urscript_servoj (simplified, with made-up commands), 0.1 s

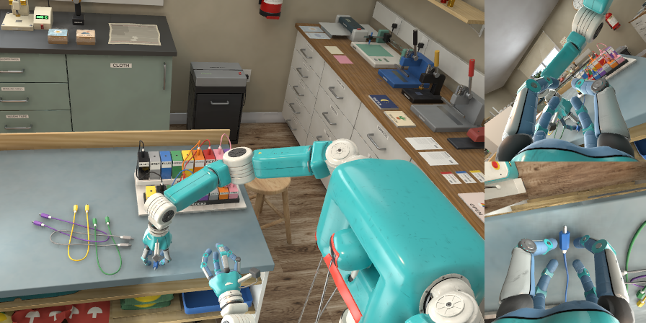R joints 59 41 -58 65 65 -85 86, 561 -313 14, 2 -10 -99, 59 -80 10, 38, tips 0 -25 123, 26 0 124, 0 26 123, -26 0 123. L joints 59 20 -82 82 -135 -32 -73, 417 -151 184, 7 -96 26, -100 -8 0, 30, tips 0 22 123, 22 0 123, 0 -21 123, -22 0 123. Torso joints 510. Base. Camera 688 744 1123, -26 -78 -56, -96 24 12
right: servoj([1.0241, 0.7127, -1.0131, 1.1376, 1.1391, -1.4857, 1.5097])
right: rq_move(178)
right: set_thumb([0.000, -0.025, 0.123])
right: set_index([0.026, 0.000, 0.124])
right: set_middle([0.000, 0.026, 0.123])
right: set_ring([-0.026, 0.000, 0.123])
left: servoj([1.0318, 0.3490, -1.4331, 1.4246, -2.3631, -0.5618, -1.2667])
left: rq_move(195)
left: set_thumb([0.000, 0.022, 0.123])
left: set_index([0.022, 0.000, 0.123])
left: set_middle([0.000, -0.021, 0.123])
left: set_ring([-0.022, 0.000, 0.123])
set_torso([0.510])
set_base([0.000, 0.000, 0.0000])

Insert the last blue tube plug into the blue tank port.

right: servoj([1.0236, 0.7119, -1.0139, 1.1381, 1.1384, -1.4861, 1.5089])
right: rq_move(185)
right: set_thumb([0.000, -0.022, 0.124])
right: set_index([0.021, 0.000, 0.124])
right: set_middle([0.000, 0.023, 0.124])
right: set_ring([-0.021, 0.000, 0.123])
left: set_thumb([0.000, 0.021, 0.123])
left: set_middle([0.000, -0.022, 0.123])
